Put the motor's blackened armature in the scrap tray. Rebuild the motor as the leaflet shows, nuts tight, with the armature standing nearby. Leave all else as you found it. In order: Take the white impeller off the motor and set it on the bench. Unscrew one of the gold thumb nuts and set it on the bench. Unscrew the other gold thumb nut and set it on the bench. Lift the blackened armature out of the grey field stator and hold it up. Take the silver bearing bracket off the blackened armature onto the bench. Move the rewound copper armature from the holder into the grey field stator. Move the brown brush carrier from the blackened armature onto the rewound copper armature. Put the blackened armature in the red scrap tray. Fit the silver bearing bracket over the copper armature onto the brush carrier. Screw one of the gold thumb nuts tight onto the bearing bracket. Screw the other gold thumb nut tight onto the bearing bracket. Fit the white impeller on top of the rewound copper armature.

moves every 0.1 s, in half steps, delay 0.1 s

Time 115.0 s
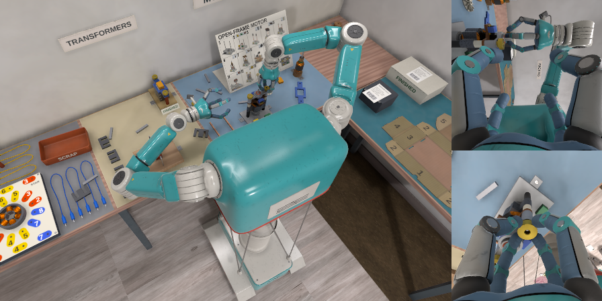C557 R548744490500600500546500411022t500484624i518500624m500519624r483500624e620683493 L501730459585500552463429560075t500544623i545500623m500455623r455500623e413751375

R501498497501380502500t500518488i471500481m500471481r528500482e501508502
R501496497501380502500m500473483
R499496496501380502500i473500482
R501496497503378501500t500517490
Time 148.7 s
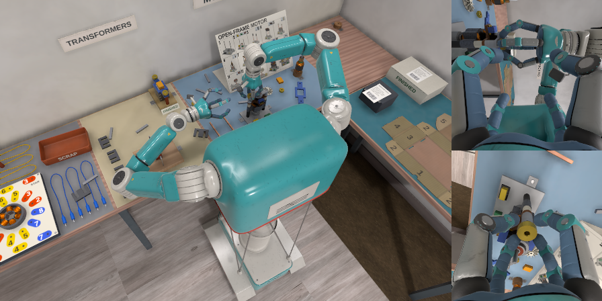C557 R530744479500600500497500600029t500479623i521500623m500521623r479500623e599693499 L501730459585500552463429560075t500544623i545500623m500455623r455500623e413751376

R499496498498622501500
R500498500499620498500
R500498500499620498500e499480496
R500496500500622500500
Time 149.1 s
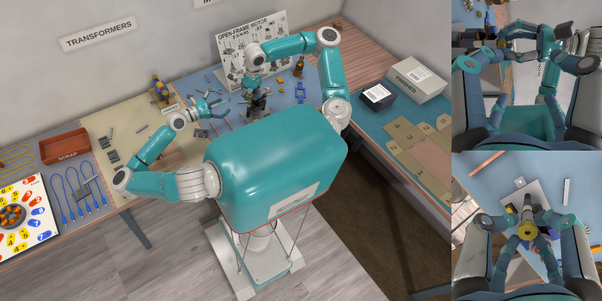C557 R529744479500600500575500566030t500478623i522500623m500522623r479500623e599691498 L501729459585500552463429560075t500544623i545500623m500455623r455500623e413751376

R502496499500622500500
R502498499500622500500
R502498499500622500500
R502498499498622501500
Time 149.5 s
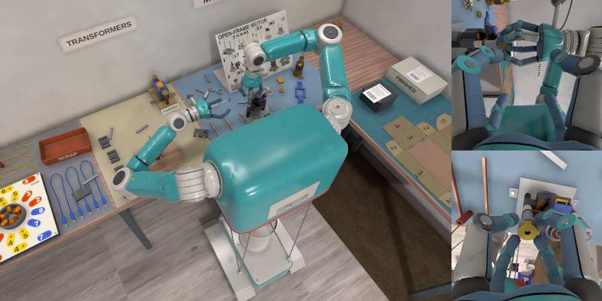C557 R529744479500600500598500482030t500478623i522500623m500522623r479500623e599687498 L501730459585500552463429560075t500544623i545500623m500455623r455500623e413751376

R502498499498622501500
R502496499499618498500e498480494
R501496497499608498500
R501498497499592498500
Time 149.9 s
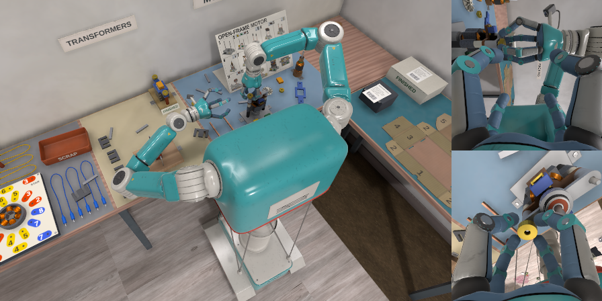C557 R529744479500600500549500413030t500478623i520500622m500522623r479500623e599684497 L501730459585500552463429560075t500544623i545500623m500455623r455500623e413751376

R502498499500556500500i502500501
R500496500500522500500
hold
hold
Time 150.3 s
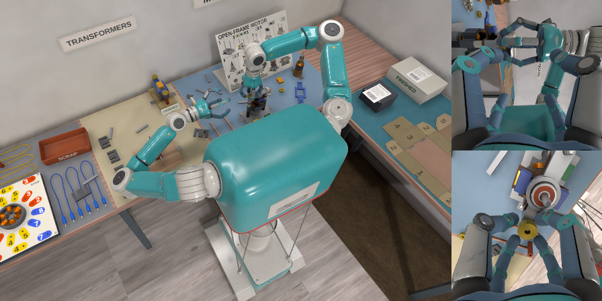C557 R530744479500600500517500401030t500478623i522500623m500522623r479500623e599682496 L501730459585500552463429560075t500544623i545500623m500455623r455500623e413751376

R504498499500496500500t500504500i496500500m500497500r505500500
R504498499500490500500t500505500i495500500m500496500r506500500
R501498497501464502500t500505500i495500500
R501498497501432502500t500505500i494500500m500496500r501500499
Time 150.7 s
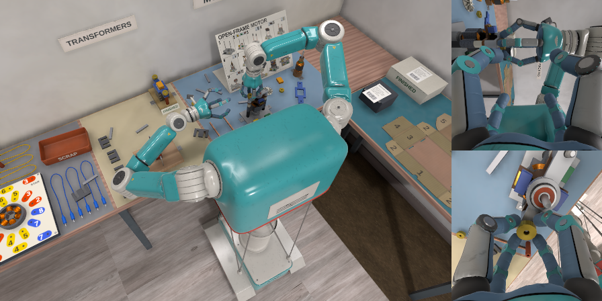C557 R530744479500600500523500403024t500482623i519500623m500520623r482500624e600683496 L501730459585500552463429560075t500544623i545500623m500455623r455500623e413751376

R501498497502408499500t500505500i494500500m500496500
R501498497502396499500t500500499i499500499m500498500e499508503
R499498498500390500500t500508495i489500494m500490495r514500494
R499498496500390500500t500516491i479500487m500480488r524500487
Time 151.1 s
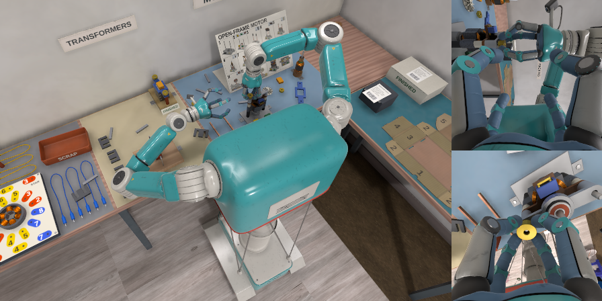C557 R530744479500600500585500448021t500483623i517500623m500517623r482500623e599685497 L501730459585500552463429560075t500544623i545500623m500455623r455500623e413751376

R499498496501388502500r523500488
R501496497501388502500t500514493
R501496497501388502500t500516491i477500486m500479487r523500487e501510502
R500496496500388500500t500514492i480500488m500482490r520500489
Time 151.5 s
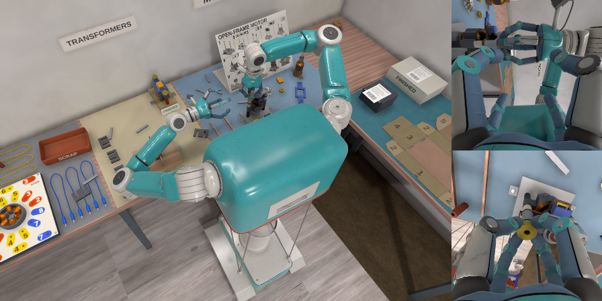C557 R530744479500600500599500517018t500485623i516500623m500516622r484500623e599688498 L501730459585500552463429560075t500544623i545500623m500455623r455500623e413751376

R500496496502390499500
R501496497501390502500t500516491i477500486m500479488r523500487
R501496497501390502500t500518490i475500484m500477486r525500485
R503496497501388502500t500519488i473500482m500474483r528500482e498510501
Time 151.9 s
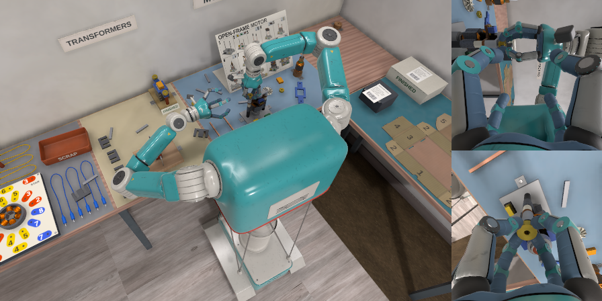C557 R530744479499600500556501583018t500485623i516500623m500516622r484500623e599691498 L501730459585500552463429560075t500544623i545500623m500455623r455500623e413751376

R502496495502388499500
R500496496502390499500m500474484r527500483
R501496497500390500500t500519489
R503496497500388500500e498508501
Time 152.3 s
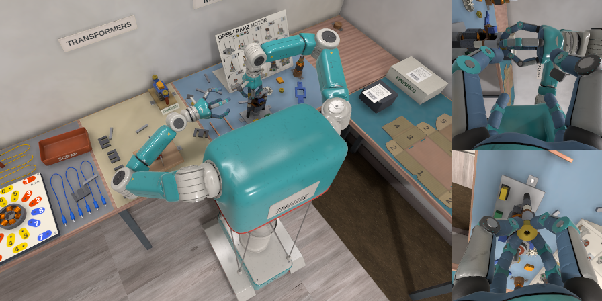C557 R530744479500600500478500598018t500485622i516500622m500516622r484500623e599693499 L501730459585500552463429560075t500544623i545500623m500455623r455500623e413751376

R503496497501388502500
R503496497501388502500
R503496497500388500500
R501496497502390499500
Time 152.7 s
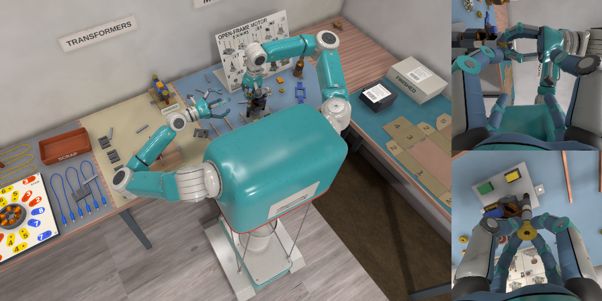C557 R530743479499600500413499550018t500485622i515500622m500517622r484500623e599696499 L501730459585500552463429560075t500544623i545500623m500455623r455500623e413751376

R501496497502400499500e498504501
R503496497500416500500
R501496497500450500500
hold
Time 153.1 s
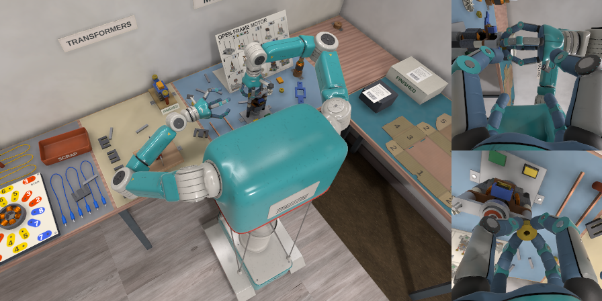C557 R530743479500600500401500486018t500485622i515500622m500516622r484500623e599697499 L501730459585500552463429560075t500544623i545500623m500455623r455500623e413751376

hold
R503498497500500500500t500517490i476500485m500476486r525500485
Rt500519489i473500483m500474484r528500483
R501496497
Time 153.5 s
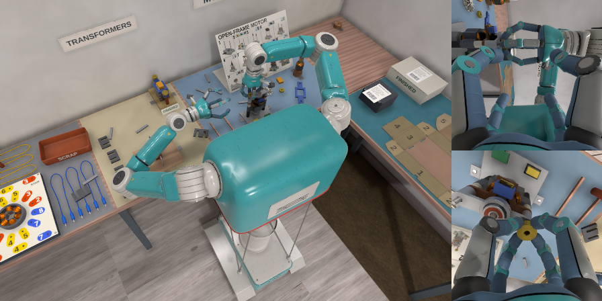C557 R530743479500600500402500482018t500485622i515500622m500516622r484500623e599698499 L501730459585500552463429560075t500544623i545500623m500455623r455500623e413751376

R501486497
R503476497500504500500m500474483r528500482
R502466499500518500500
R501464504500534500500t500517490i476500485m500477486r525500485
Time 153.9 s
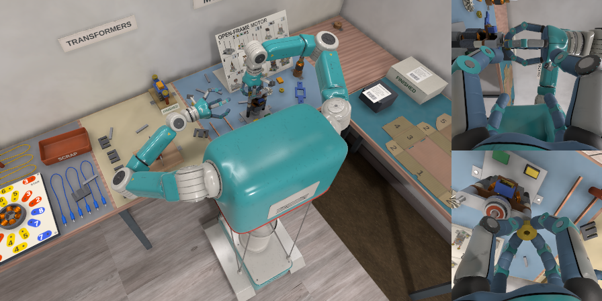C557 R530740479500600500401500485018t500485623i515500622m500516622r484500623e599696499 L501730459585500552463429560075t500544623i545500623m500455623r455500623e413751376

R503466523500554500500t500514493i481500489m499481490r520500489
R507472545500570500500
R512484566500584500500
R513494581500590500500
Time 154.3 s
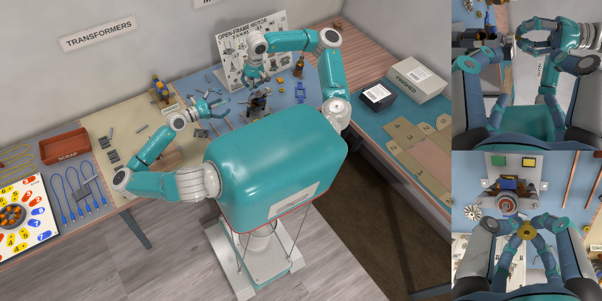C557 R531734486500600500404500528018t500485623i516500623m500516622r484500623e600692499 L501730459585500552463429560075t500544623i545500623m500455623r455500623e413751376

R512496588500592500500e523492497
R512498590500594500500e512490497
R510502584500592500500
R511510575500592500500
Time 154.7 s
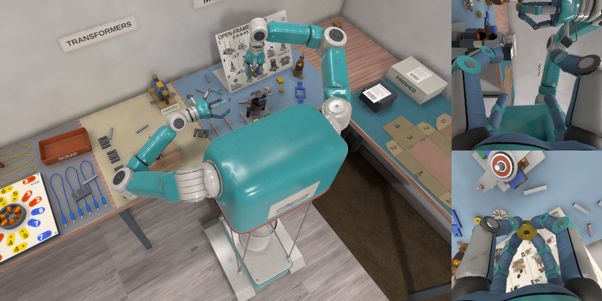C557 R534734505500600500444500583018t500485623i516500623m500516622r484500623e604691498 L501730459585500552463429560075t500544623i545500623m500455623r455500623e413751376

R509526561500594500500
R506544543500594500500
R503564523500594500500
R499576509500590500500t500516491i478500487m499479488r523500487
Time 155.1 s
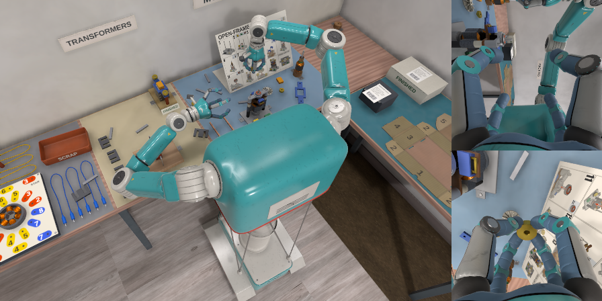C557 R535742517500600500509500600018t500485623i516500623m500516622r484500623e605693499 L501730459585500552463429560075t500544623i545500623m500455623r455500623e413751376

R500572500500578500500t500518489i475500485m499476485r525500485
R499560498500564500500t500520487i473500482m499474483r528500482
R500546500500542500500t500517490i476500486m499477486r524500486
R500538500501522502500t500514492i481500489m499481489r520500489
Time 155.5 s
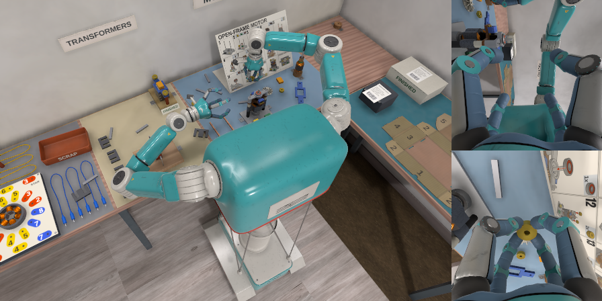C557 R535757517500600500559500581018t500485623i516500622m500516622r484500623e605700499 L501730459585500552463429560075t500544623i545500623m500455623r455500623e413751376

R502552499
R501570497
R499570498
R499556498
